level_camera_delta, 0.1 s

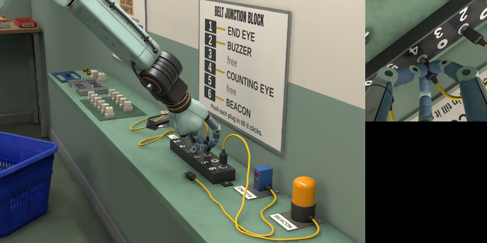R 54 448 1246, 41 81 42, 46 -58 67, 6, tips 0 -6 143, 12 6 145, -12 6 144. Base. Camera 509, 0 30 95, 100 0 0

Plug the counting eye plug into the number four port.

R500512501500500500501t501503499i469492478m527493482 B500500500
